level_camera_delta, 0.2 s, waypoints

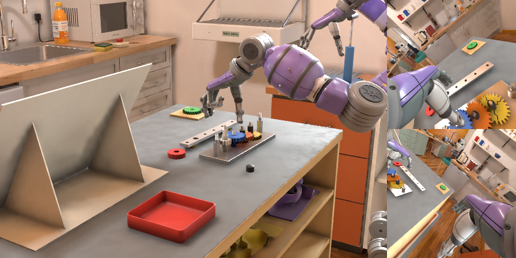R 402 274 1619, 0 100 0, -94 0 34, 96, tips 15 -12 123, 21 106 124, 4 106 125, -13 107 122. L 80 401 1351, -1 100 0, 80 0 -60, 87, tips 15 4 124, 24 -98 125, 6 -98 125, -10 -40 66. Base. Camera 489, 0 31 95, 100 1 0

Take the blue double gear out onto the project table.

R500500500500500500500 L517502466500503500500t500500500i500500500m500499500r500500500 B500500500
